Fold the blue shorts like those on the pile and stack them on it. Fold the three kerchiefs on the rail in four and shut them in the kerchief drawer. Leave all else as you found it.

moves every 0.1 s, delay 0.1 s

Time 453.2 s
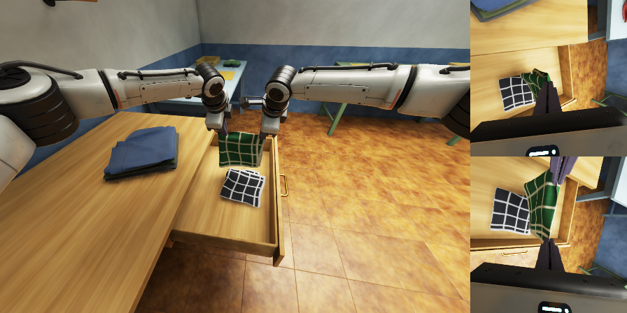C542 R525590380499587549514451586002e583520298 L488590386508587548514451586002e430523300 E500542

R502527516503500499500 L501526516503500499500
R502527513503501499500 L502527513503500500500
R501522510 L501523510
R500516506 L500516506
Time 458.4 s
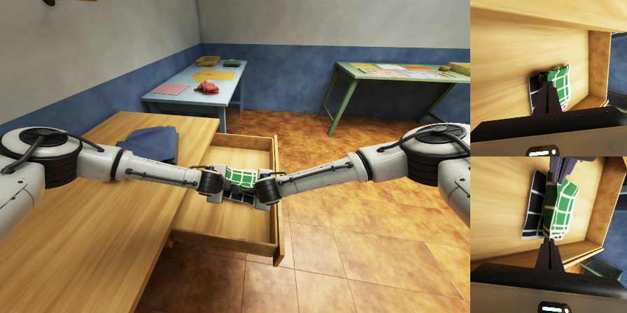C542 R525638352506580560513440579002e583543301 L488638358510579560512439579002e420545299 E500542

R497512489502500500500 L498513489501500500500
R498512489 L498513489501500500500
R498513490501500500500 L498512490502500500500
R499511493501500500500 L499510492e501507499
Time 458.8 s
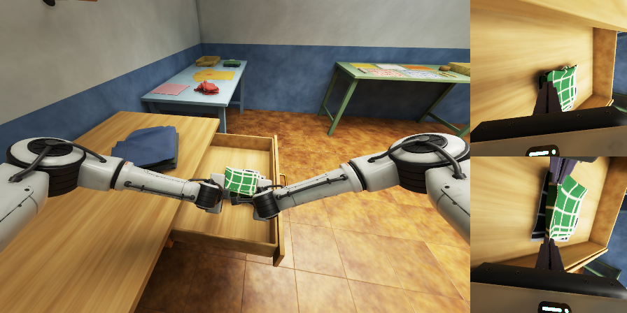C542 R524644347506579562512438578002e582547301 L487644353510578561512438577002e419549298 E500542

R500507495 L499508495e500504499
R500504497 Le499503499
hold
L500500500
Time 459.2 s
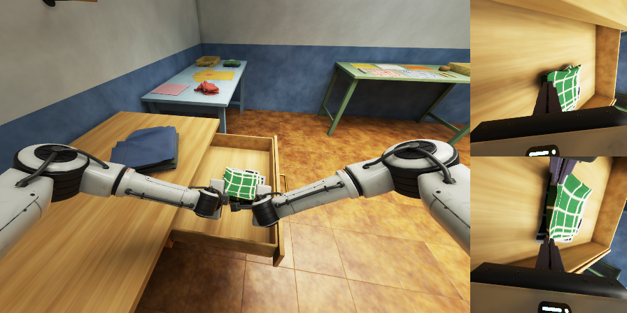C542 R523647345506578562512438577002e581551300 L487647351510578562512437577002e419552298 E500542

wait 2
R500499500501500499510 L500499499501500500510
R500498499501500499513 L499498499501500500513
R500498498 L499498499
R500497499500500500520 L499497499500500500516
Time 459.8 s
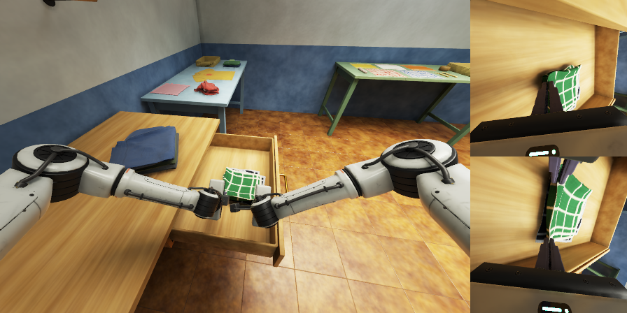C542 R524646345507578563512437577004e580551301 L486646351510577563512436576015e418553298 E500542

L499498498
R499498499 L499498498
R500499499
hold
